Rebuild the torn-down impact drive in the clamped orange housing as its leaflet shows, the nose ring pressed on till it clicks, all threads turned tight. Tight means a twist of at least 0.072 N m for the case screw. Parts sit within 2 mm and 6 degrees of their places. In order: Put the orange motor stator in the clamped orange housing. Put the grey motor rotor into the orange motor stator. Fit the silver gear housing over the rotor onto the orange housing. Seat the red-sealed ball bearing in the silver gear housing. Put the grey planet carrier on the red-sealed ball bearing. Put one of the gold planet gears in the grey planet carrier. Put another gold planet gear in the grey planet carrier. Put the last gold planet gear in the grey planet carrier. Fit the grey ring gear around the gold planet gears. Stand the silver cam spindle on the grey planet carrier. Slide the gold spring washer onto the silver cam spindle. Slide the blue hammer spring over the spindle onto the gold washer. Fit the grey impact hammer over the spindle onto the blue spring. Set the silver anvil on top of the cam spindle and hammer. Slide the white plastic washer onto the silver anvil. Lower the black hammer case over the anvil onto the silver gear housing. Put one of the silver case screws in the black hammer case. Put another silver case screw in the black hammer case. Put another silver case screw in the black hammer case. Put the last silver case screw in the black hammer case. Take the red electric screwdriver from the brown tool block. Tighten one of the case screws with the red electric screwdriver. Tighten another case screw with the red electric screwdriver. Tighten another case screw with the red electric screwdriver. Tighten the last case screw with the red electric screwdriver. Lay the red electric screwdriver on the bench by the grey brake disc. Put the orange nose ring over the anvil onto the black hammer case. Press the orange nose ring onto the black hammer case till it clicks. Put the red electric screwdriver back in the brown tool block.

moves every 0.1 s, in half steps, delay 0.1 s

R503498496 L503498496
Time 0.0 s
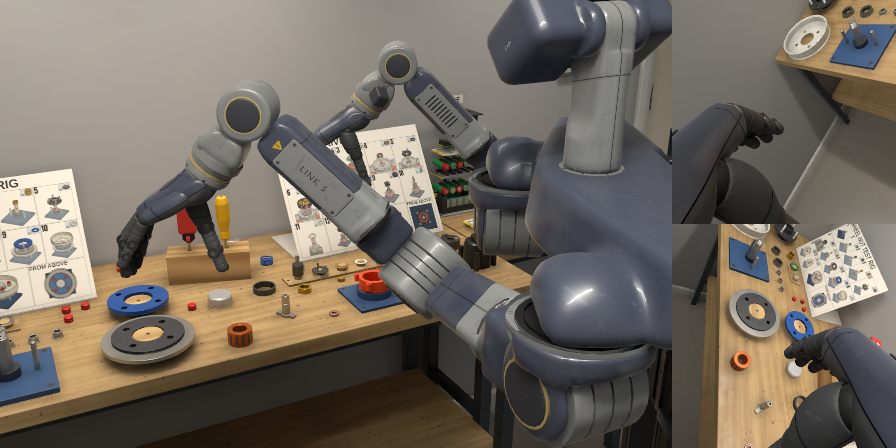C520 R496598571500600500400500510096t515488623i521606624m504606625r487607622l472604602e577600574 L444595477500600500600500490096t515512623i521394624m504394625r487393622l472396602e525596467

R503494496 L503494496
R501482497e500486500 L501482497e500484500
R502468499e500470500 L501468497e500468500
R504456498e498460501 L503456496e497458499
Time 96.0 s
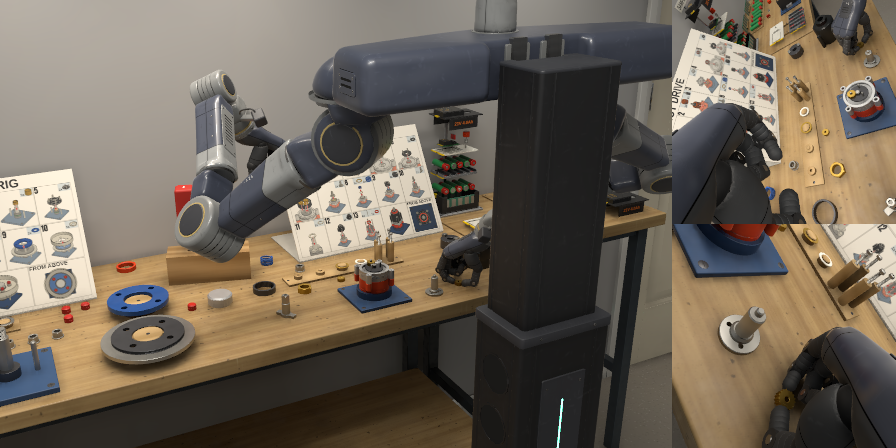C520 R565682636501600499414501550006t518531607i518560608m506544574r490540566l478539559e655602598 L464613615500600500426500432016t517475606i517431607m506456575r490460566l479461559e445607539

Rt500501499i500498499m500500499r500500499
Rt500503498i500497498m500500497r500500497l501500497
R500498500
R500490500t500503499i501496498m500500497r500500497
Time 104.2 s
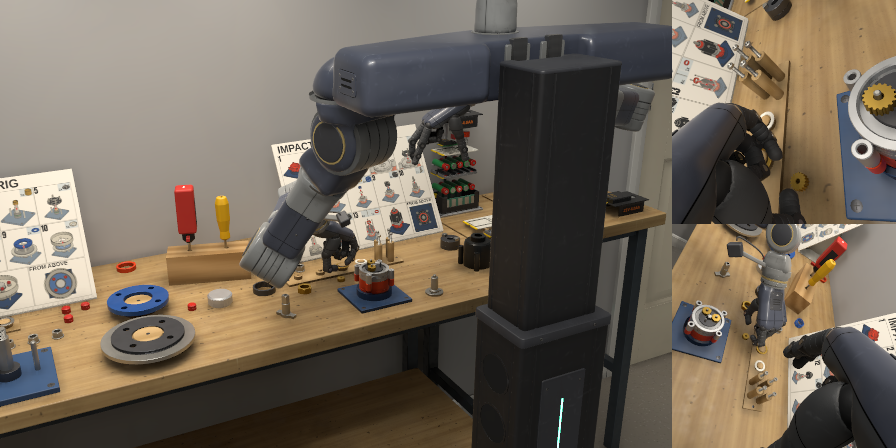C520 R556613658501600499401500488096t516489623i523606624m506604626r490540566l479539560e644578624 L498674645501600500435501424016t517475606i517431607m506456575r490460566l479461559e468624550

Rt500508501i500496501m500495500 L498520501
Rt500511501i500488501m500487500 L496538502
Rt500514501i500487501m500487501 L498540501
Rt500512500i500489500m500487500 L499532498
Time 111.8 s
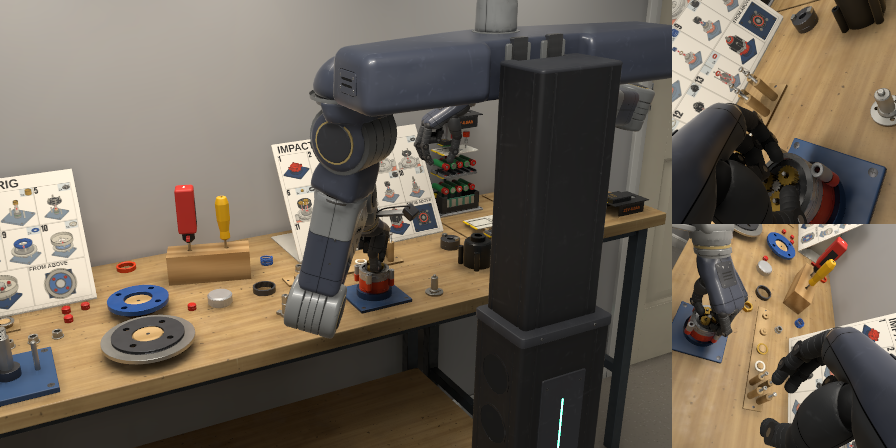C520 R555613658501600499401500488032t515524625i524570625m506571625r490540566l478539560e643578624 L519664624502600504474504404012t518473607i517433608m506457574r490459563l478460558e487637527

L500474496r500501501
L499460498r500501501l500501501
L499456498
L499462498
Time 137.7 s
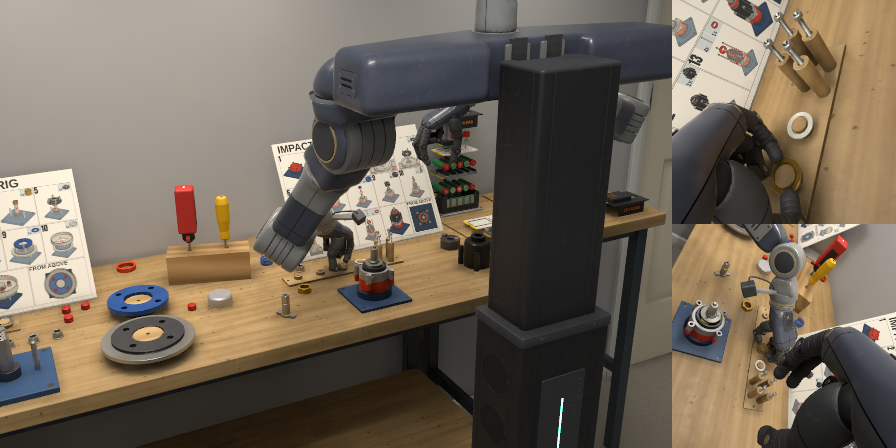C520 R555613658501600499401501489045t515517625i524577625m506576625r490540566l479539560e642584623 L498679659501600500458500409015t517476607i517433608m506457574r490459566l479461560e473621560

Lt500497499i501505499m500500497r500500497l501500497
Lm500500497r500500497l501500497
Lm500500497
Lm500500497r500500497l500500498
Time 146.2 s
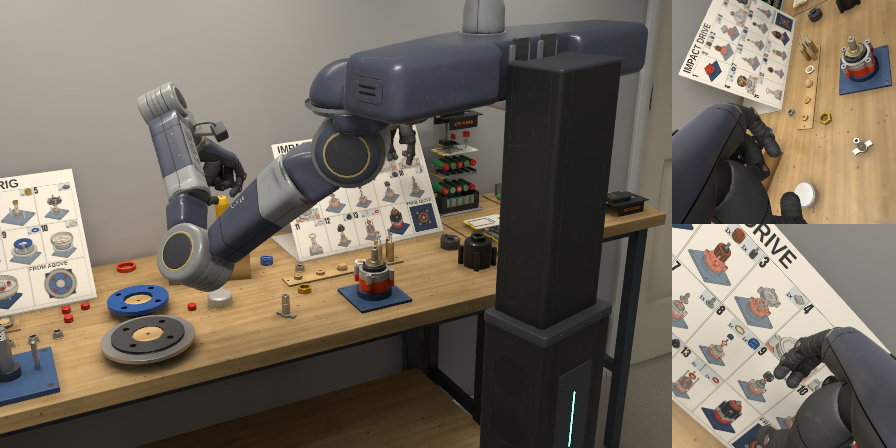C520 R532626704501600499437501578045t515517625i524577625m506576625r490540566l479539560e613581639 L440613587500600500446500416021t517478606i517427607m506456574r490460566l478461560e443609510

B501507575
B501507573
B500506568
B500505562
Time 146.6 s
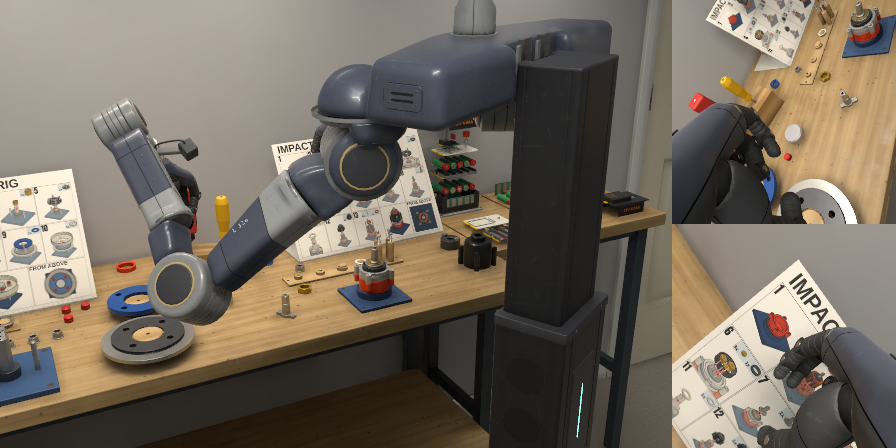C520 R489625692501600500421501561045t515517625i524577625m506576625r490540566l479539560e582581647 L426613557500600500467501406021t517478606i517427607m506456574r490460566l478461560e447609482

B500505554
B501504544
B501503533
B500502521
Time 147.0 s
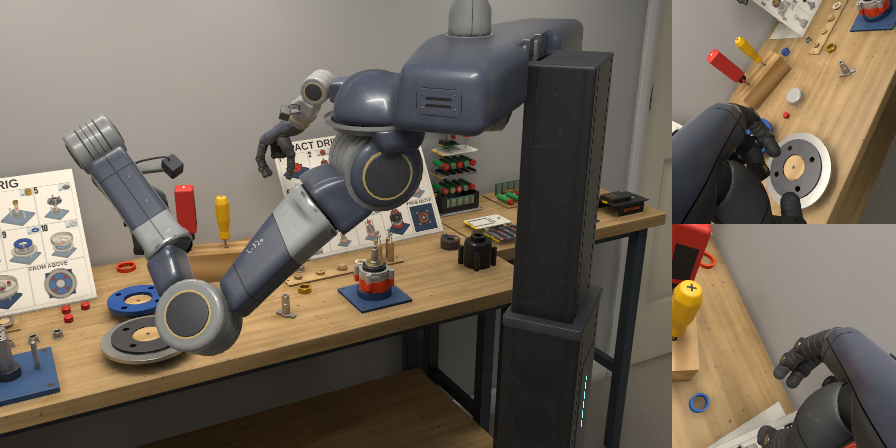C520 R460625676501600500412501547045t515517625i524577625m506576625r490540566l479539560e559581648 L421613533500600501483501401021t517478606i517427607m506456574r490460566l478461560e453609463

B500501509
hold
hold
hold
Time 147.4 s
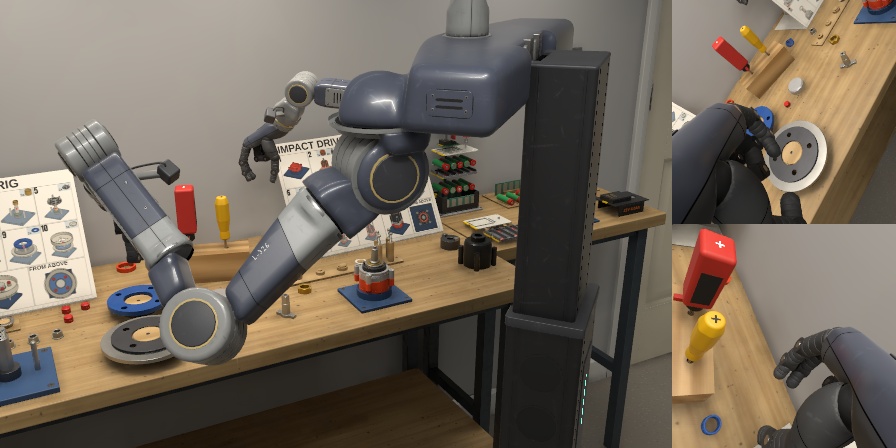C520 R453625672501600500410501543045t515517625i524577625m506576625r490540566l479539560e554581648 L420613527500600501487501401021t517478606i517427607m506456574r490460566l478461560e455609459

hold
hold
hold
hold
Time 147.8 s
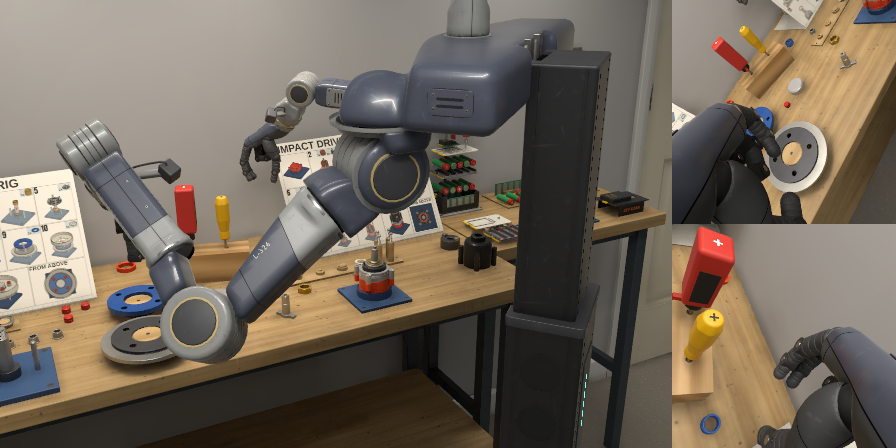C520 R453625673501600500410501543045t515517625i524577625m506576625r490540566l479539560e554581648 L420613528500600500487500401021t517478606i517427607m506456574r490460566l478461560e455609459

hold
R501524497
R501554497
R501576497
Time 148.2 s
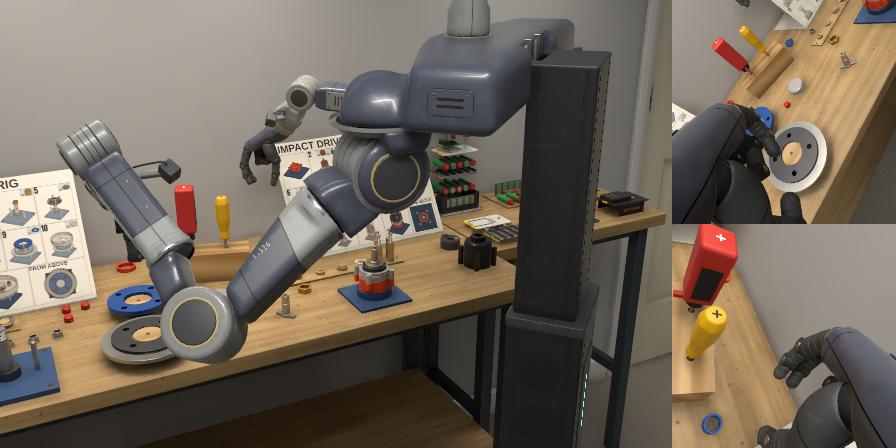C520 R453629672501600500410501543045t515517625i524577625m506576625r490540566l479539560e554582648 L420613528500600500487500401021t517478606i517427607m506456574r490460566l478461560e455609459

R501586497e495540487
R502592495e495536487
R503594496
R501592497
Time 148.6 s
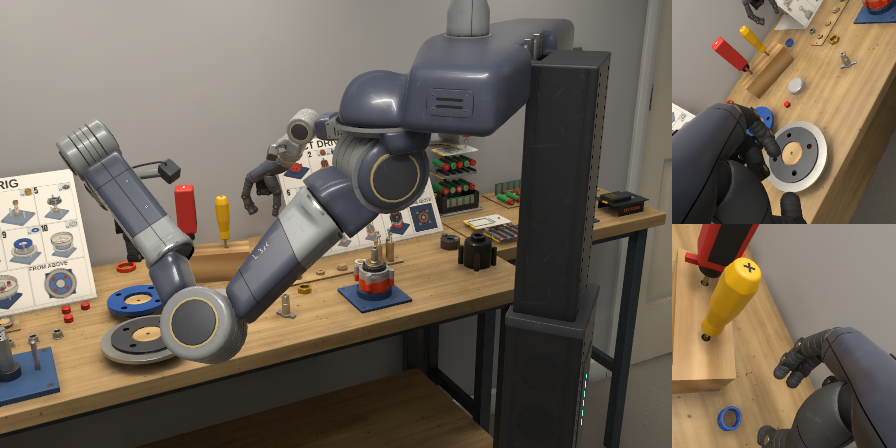C520 R453649672501600500410501543045t515517625i524577625m506576625r490540566l479539560e553591645 L420613528500600500487500401021t517478606i517427607m506456574r490460566l478461560e455609459

R500586496
R502570495
R503550496
R502526499
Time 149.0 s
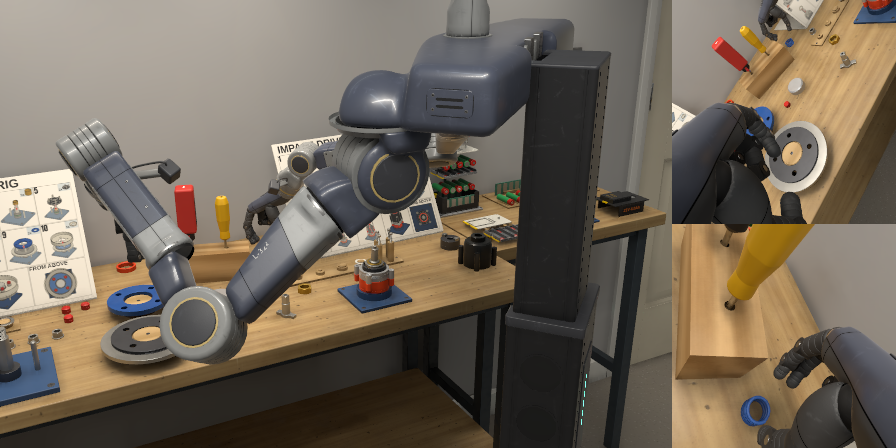C520 R453667671501600500410501543045t515517625i524577625m506576625r490540566l479539560e551600641 L420613528500600500487500401021t517478606i517427607m506456574r490460566l478461560e455609459

hold
hold
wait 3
R503496501
Re496492505
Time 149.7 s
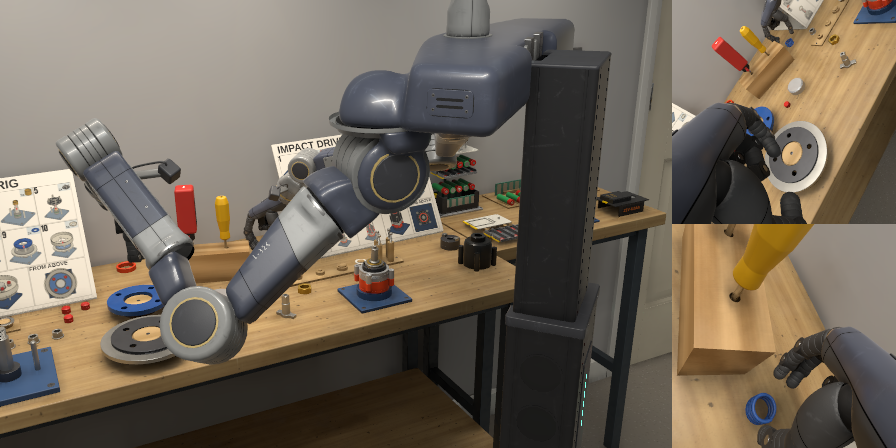C520 R453669672501600500410501543045t515517625i524577625m506576625r490540566l479539560e550602640 L420613528500600500487501401021t517478606i517427607m506456574r490460566l478461560e455609459

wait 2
R501498497
hold
Lt500502504i500497506m500500504
Lt501511513i501487515m499496522
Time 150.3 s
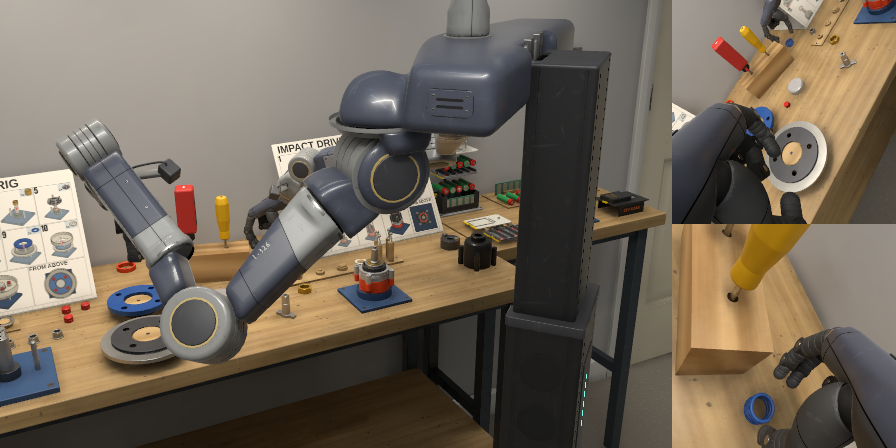C520 R453668672501600500410501543045t515517625i524577625m506576625r490540566l479539560e550601640 L420613528500600500487501401021t517478606i517427607m506456574r490460566l478461560e455609459

Lt502522517i503475516m499474543
Lt500528512i504476509m500448543
Lt499522503i506484501m501445525
Lt497511499i505493499m501464506
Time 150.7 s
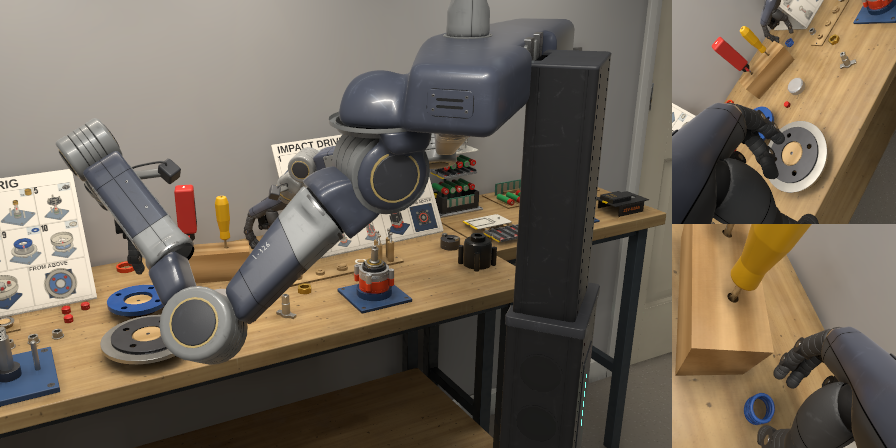C520 R453668672501600500410501543045t515517625i524577625m506576625r490540566l479539560e550601640 L420613528500600500487500401069t518500624i519402625m505431619r490460566l478461560e455609459

Lt497504499m501484500
hold
hold
R501516497 Lt500494501i500504501m500503500
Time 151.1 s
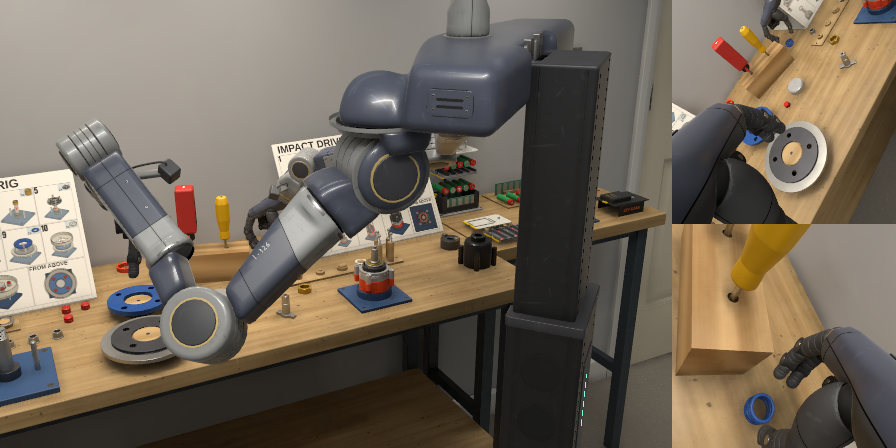C520 R453668672501600500410501543045t515517625i524577625m506576625r490540566l479539560e550601640 L420613528500600500487501401096t515512623i524395624m506394625r490460566l478461560e455609459

R501534497 Lt500489501i500515501m500511500
R503538496 Lt500486501i500516501m500512500
R504530498 Lt500488500i500513500m500512500
R502516499 Lt500488500i500512500m500512500
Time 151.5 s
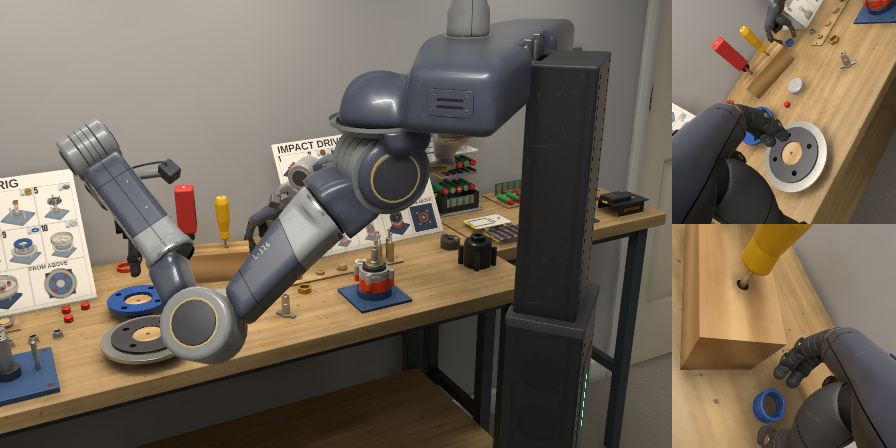C520 R453675672501600500410501543045t515517625i524577625m506576625r490540566l479539560e549604638 L420613528500600500487501401076t515499625i524410625m506405625r490460566l478461560e455609459

Lt500487500i500512500m500512500
Lt500487500i500512500m500512500
Lt500489500i500510500m500512500
Lt500491500i500505500m500511500
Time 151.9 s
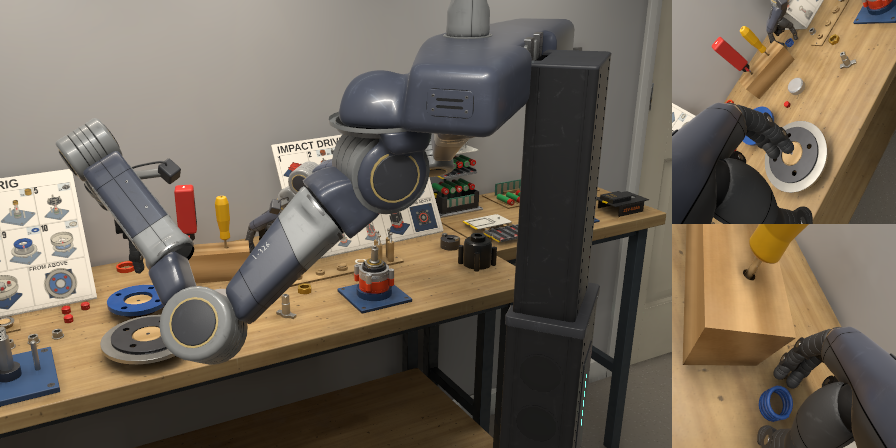C520 R453677672501600500410501543045t515517625i524577625m506576625r490540566l479539560e548604638 L420613528500600500487500401049t515485625i524423625m506419625r490460566l478461560e455609459

Lt500498500i500503500m500505500
Lt500497500m500503500
Rt500505500i500497500m500496500 Lt500497499i500503499m500502499r500500499l500500499
Rt500507500i500495500m500495500 Lt500498500i500501500m500501500r501500500l501500500
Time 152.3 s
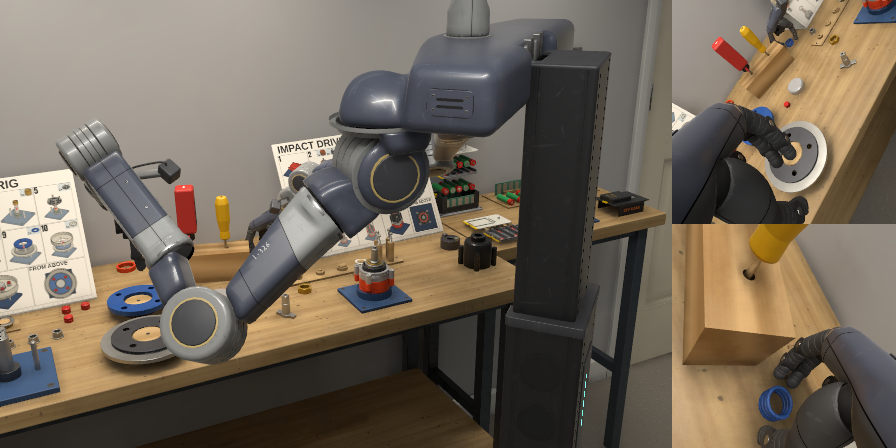C520 R453677672501600500410501543044t515517625i524577625m506576625r490540566l479539560e548604638 L420613528500600500487501401033t515478625i524429625m506429625r490460566l478461560e455609459

Rt500507500i500495500m500495500 Lr501500500
Rt500506500i500495500m500495500 Lr500500501
Rt500505500i500495500m500495500 Lr499500500
Rt500505500i500495500m500495500
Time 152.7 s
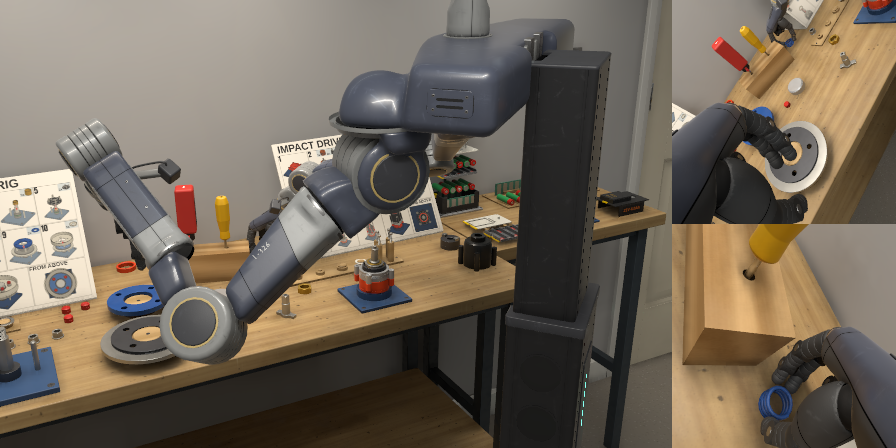C520 R453677672501600500410501543029t515526625i524570625m506569625r490540566l479539560e548604638 L420613528500600500487501401031t515476624i524430625m506429625r490460566l479461560e455609459

Rt500501500i500495500m500499500
Rt500502499i500499500m500499499
Rt500507498i500498499m500497498r500500499l500500499
Rt501509498m500496499r500500497l501500497
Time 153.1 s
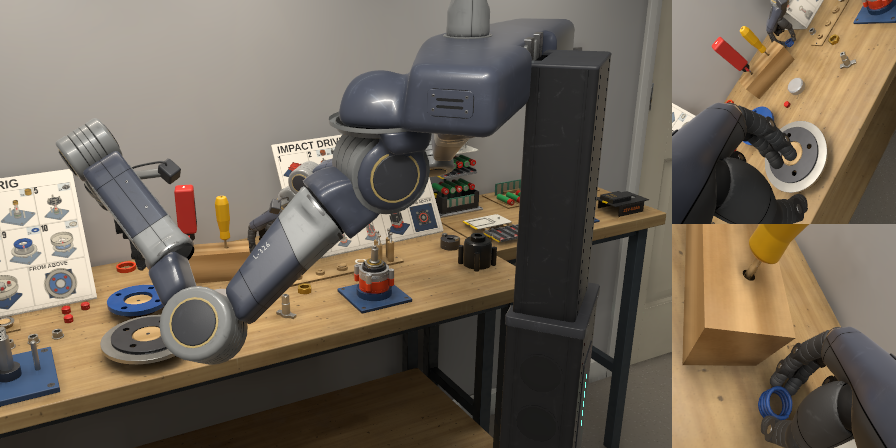C520 R453677672501600500410501543026t515526625i524567626m506568625r490540566l479539560e548604638 L420613528500600501487501401031t515476625i524430625m506429625r490460566l479461560e455609459

R501496497t500507498
R501478497r500500497l501500497
R501456497t500506499i499497500r500500497
R503432496500498500500l500500498e511470519
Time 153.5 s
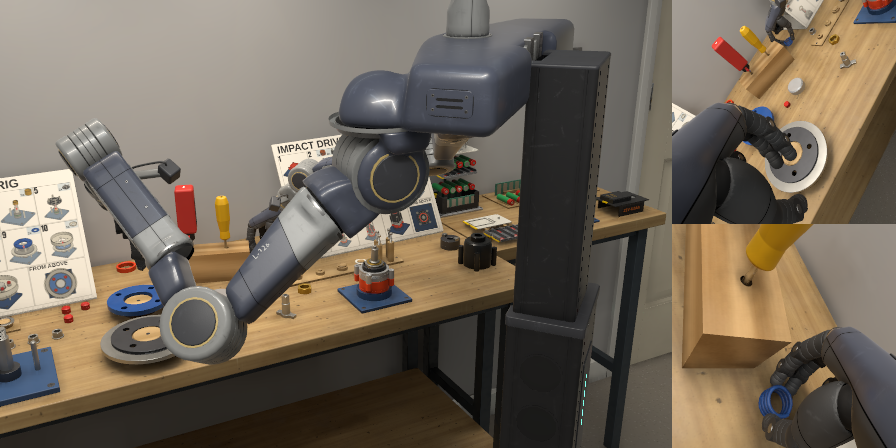C520 R453674672501600500410501544025t515528624i524567625m506568626r490540562l479539556e549604639 L420613528500600500487500401031t515476625i524430625m506429625r490460566l479461560e455609459

R501414490i499497499r500501498l500501498e513462523
R502418462500492500500t501507499r500501498e516470516
R502432433500486500500t501508498i500497499m500496498l500501498e517480511
R503452409499482498500t501509498i500496499m500495498r499501498e515490506
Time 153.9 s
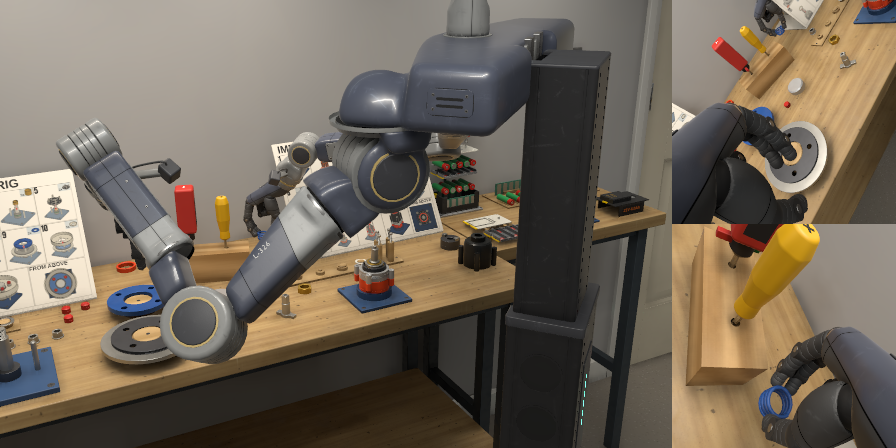C520 R453655664501600500407501538025t516528625i524567625m506568625r491541559l479540554e554596643 L420613528500600500487500401031t515476625i524430625m506429625r490460566l479461560e455609459

R502466401499478498500l500501498e510498501
R502474396500478500500i499496499r500501498e504500500
R502476396500478500500r500501498e498498501
R502476396499478498500e492498502
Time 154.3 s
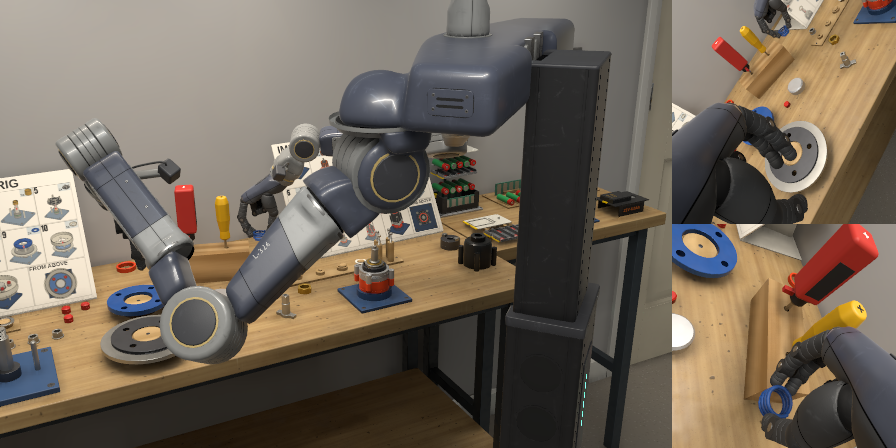C520 R453650644501600501403501524024t516528624i524567625m506567625r490542557l478541552e556596643 L420613528500600500487500401031t515476625i524430625m506429625r490460566l479461560e455609459

R503474398497478499500e487498501
R503474398497478499500e482496501
R503474398500478500500e475496500
R502476396500478500500e468496499
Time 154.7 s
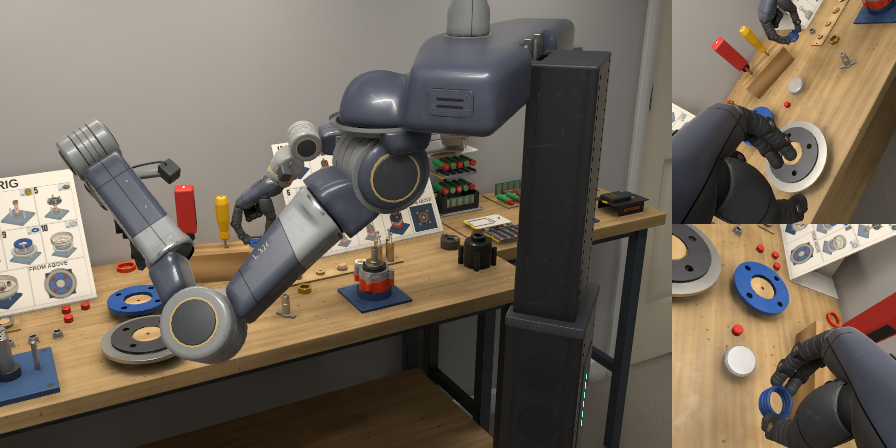C520 R453644622502600500400502508025t516528624i524567625m506567625r490542556l478541552e554596643 L420613528500600500487501401031t515476625i524430625m506429625r490460566l479461560e455609459

R503474398500478500500e462494498
R503474398499478498500e455494497
R503474398499478498500e449494494
R502474396498478501500e445494491
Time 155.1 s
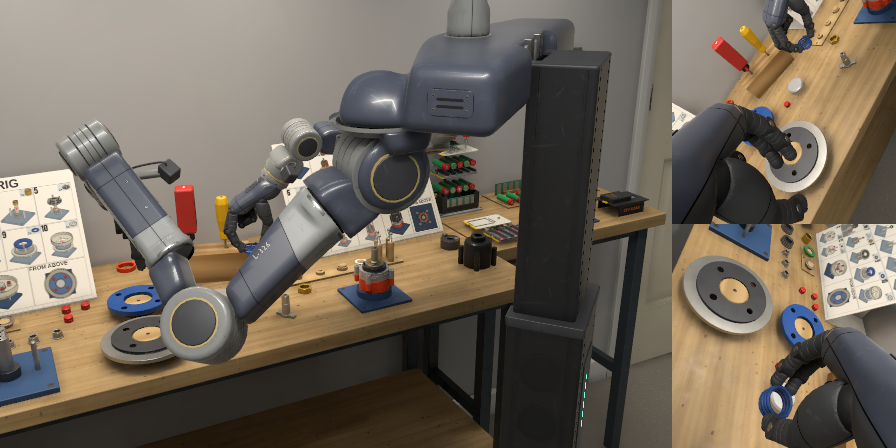C520 R453639599502600501400502491025t516528624i524567625m506567625r490542556l478541552e546595643 L420613528500600500487500401031t515476625i524430625m506429625r490460566l479461560e455609459

R503474398498478501500e440492487
R504476400500480500500e436492483
R502476405500480500500t499508498r500501499l500501499e434488479
R501480419498482501500
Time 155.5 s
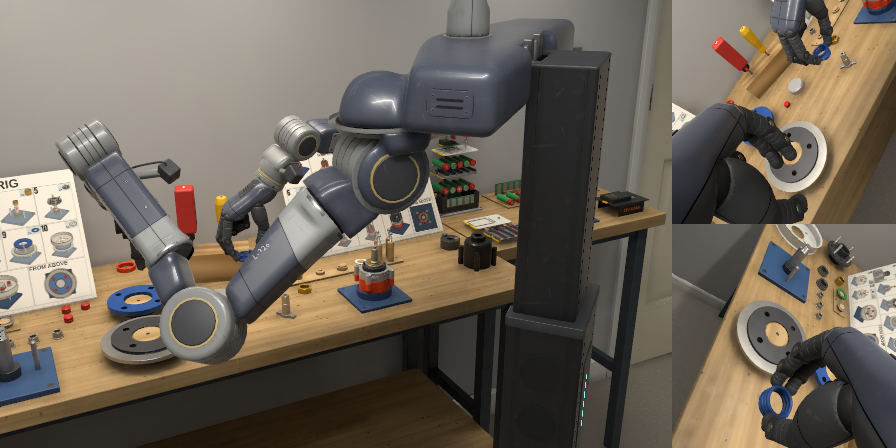C520 R453634577502600501403502475025t516528624i524567625m506567625r490542556l478541551e533593640 L420613528500600500487501401031t515476625i524430625m506429625r490460566l479461560e455609459

R503484439497486499500
R504492466
R503496489500498500500
hold
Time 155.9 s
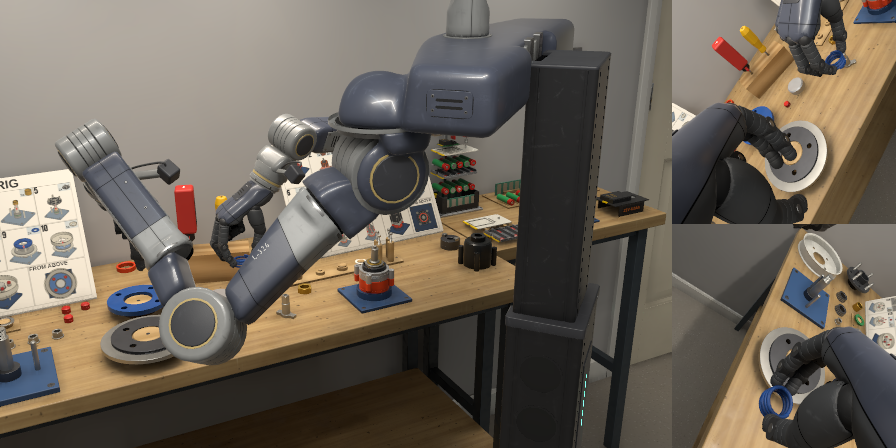C520 R453631566502600500406502467025t515528624i524567625m506567625r490543556l478542551e524592637 L420613527500600501487501401031t515476625i524430625m506429625r490460566l479461560e455609459

hold
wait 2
R503500501
R501502502
hold
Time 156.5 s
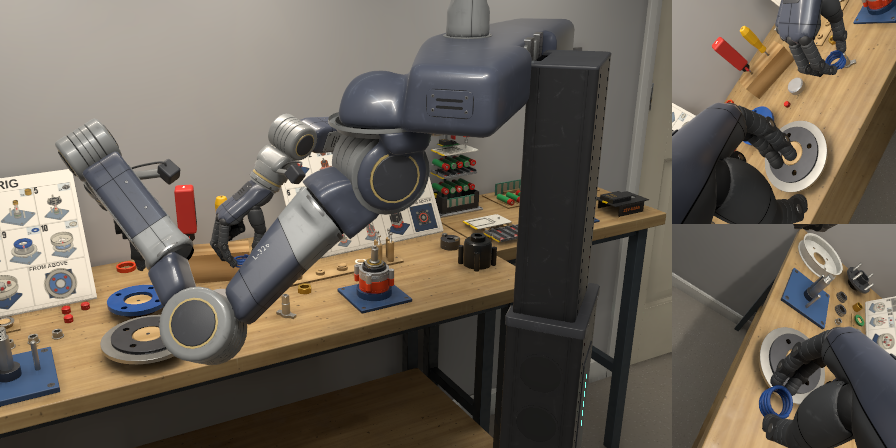C520 R453631566502600500406502467025t515528624i524567625m506567625r490543556l478542551e524592637 L420613528500600501487501401031t515476625i524430625m506429625r490460566l479461560e455609459

hold
hold
B500500498
B500499490
R504498500 B499498478
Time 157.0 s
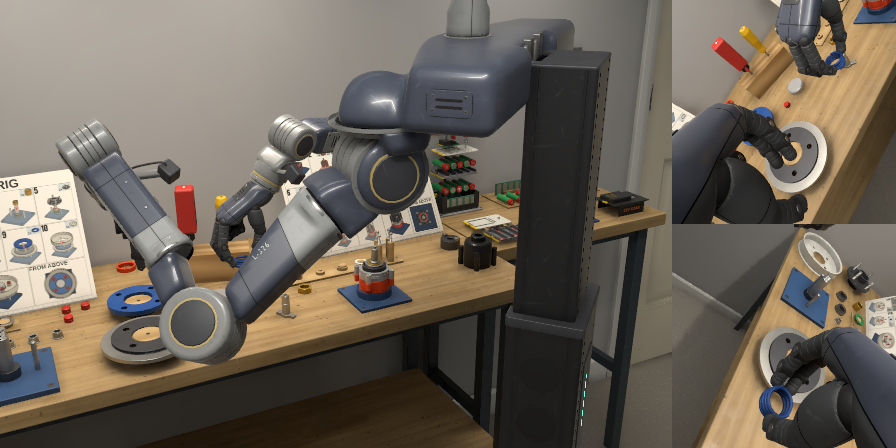C520 R453631567502600500406502467025t515528624i524567625m506567625r490543556l478542551e524592637 L420613528500600501487501401031t515476625i524430625m506429625r490460566l479461560e455609459

B498496465
B498495454
Rt501509498 B498494445
B498493437
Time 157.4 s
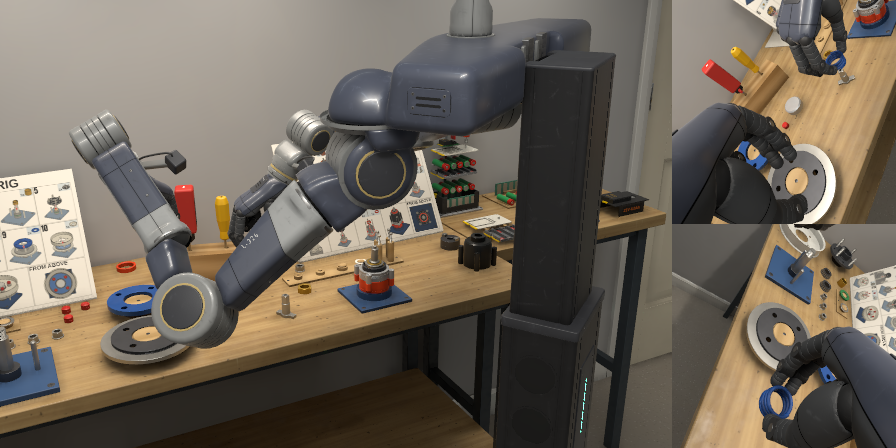C520 R461631579502600500402502479025t515528624i524567625m506567625r490543556l478542551e538592640 L423613545500600501475501403031t515476625i524430625m506429625r490460566l479461560e451609470

B497493431
B497493427
B497492425
B497492425
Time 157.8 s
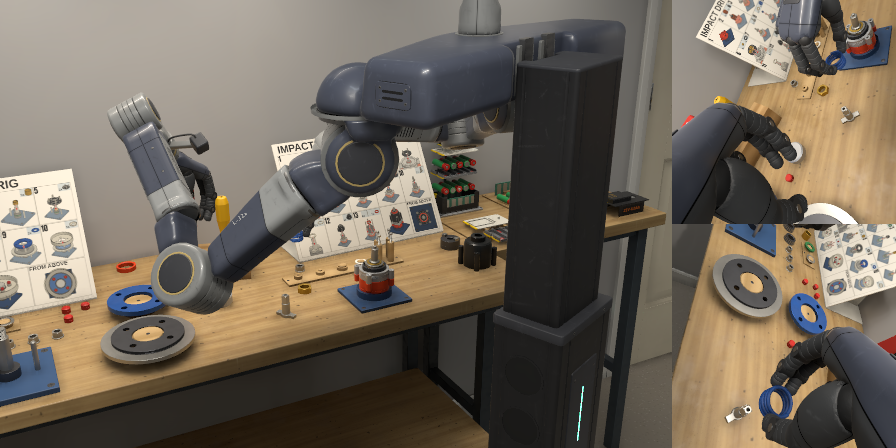C520 R479631600502600500400502500025t515528624i524567625m506567625r490543556l478542551e565592643 L434613575500600500455501411031t515476625i524430625m506429625r490460566l479461560e445609494

B497492427
B497493431
B497494438
B498495446
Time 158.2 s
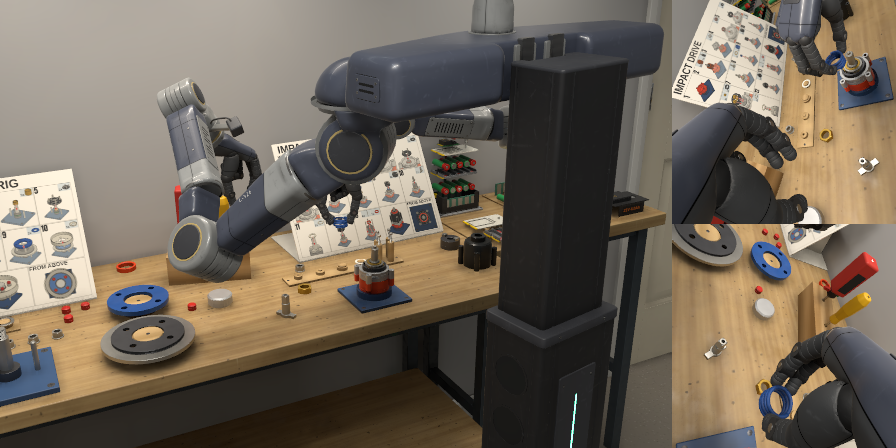C520 R501631616502600499402502522025t515528624i524567625m506567625r490543556l478542551e596592639 L452613602500600500436500423031t515476625i524430625m506429625r490460566l479461560e445609522

B498495455
B499496466
B499498478
B500499490
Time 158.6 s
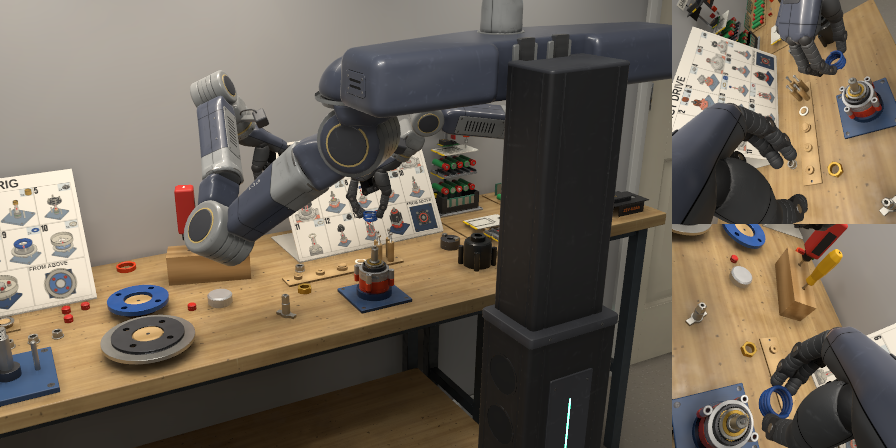C520 R516631623502600499406502534025t515528624i524567625m506567625r490543556l478542551e614592633 L465613615500600500427500431031t515476625i524430625m506429625r490460566l479461560e448609538

hold
hold
hold
hold
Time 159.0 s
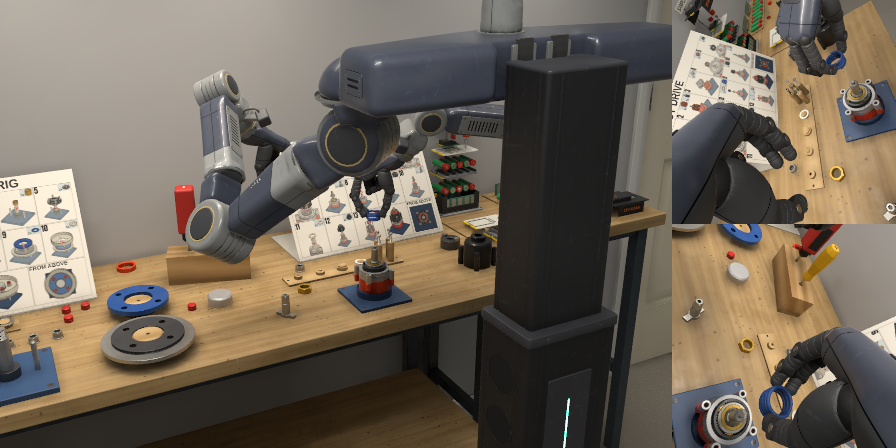C520 R516631624502600499406502535025t515528624i524567625m506567625r490543556l478542551e616592633 L466613616500600500427501432031t515476625i524430625m506429625r490460566l479461560e449609540

hold
R503520496
R501542497
R501546497
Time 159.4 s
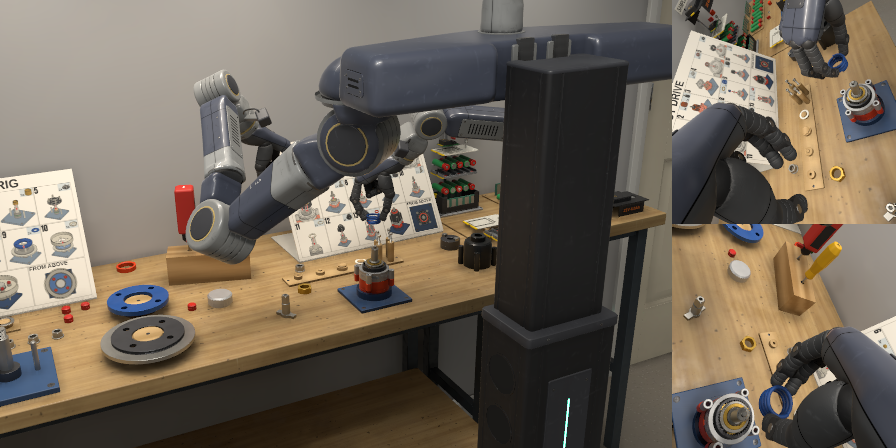C520 R516634623502600499406502535025t515528624i524567625m506567625r490543556l478542551e616593632 L466613616500600500427501432031t515476625i524430625m506429625r490460566l479461560e449609540

R501538497
R501522497
hold
hold
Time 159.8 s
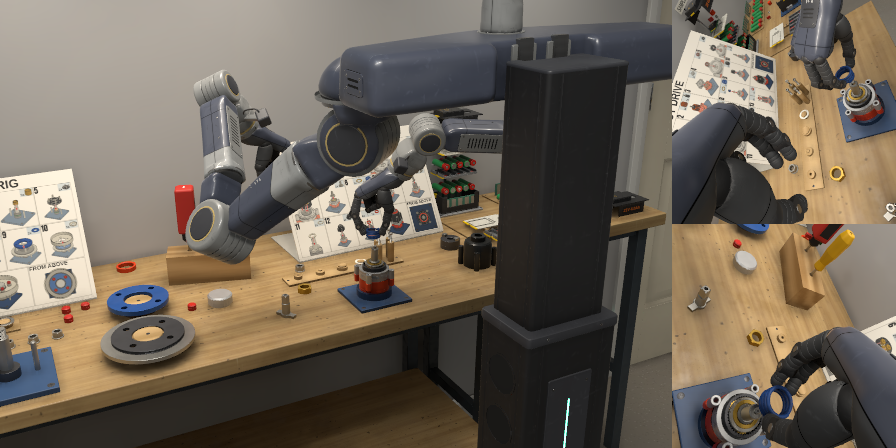C520 R516641623502600499406502535025t515528624i524567625m506567625r490543556l478542551e617597630 L466613616500600500427501432031t515476625i524430625m506429625r490460566l479461560e449609540

hold
R505510493501500502500
R508522489
R509524491501500502500e510510492
R504526495
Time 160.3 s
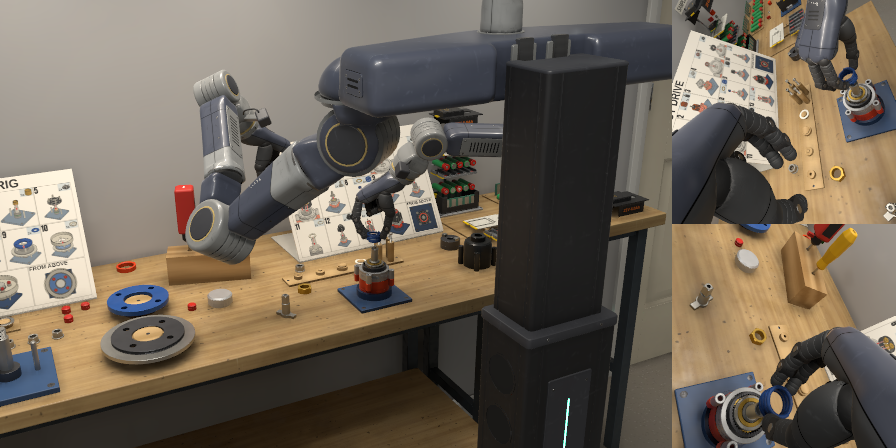C520 R517644622501600499406501535025t515528624i524567625m506567625r490543556l478542551e618599629 L466613616500600500427501432031t515476625i524430625m506429625r490460566l479461560e449609540

R500534500
R497540504
R497536504
R500528500
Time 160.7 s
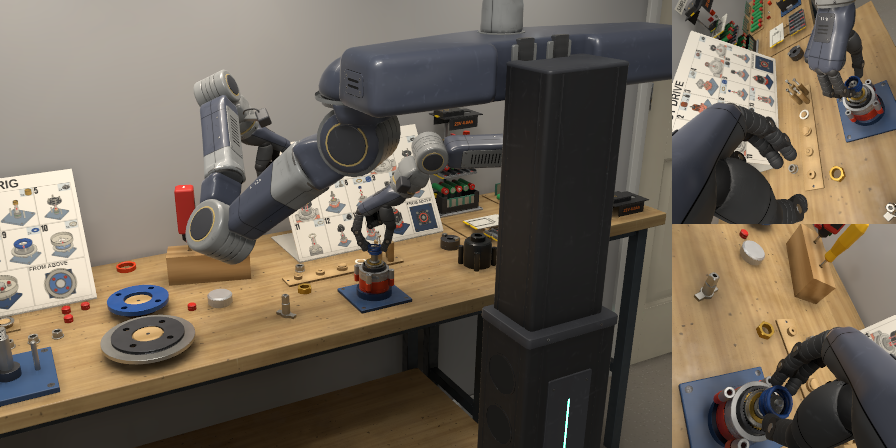C520 R517651623501600499406501535025t515528624i524567625m506567625r490543556l478542551e619602627 L466613616500600500427501432031t515476625i524430625m506429625r490460566l479461560e449609540

R502514499
hold
hold
hold
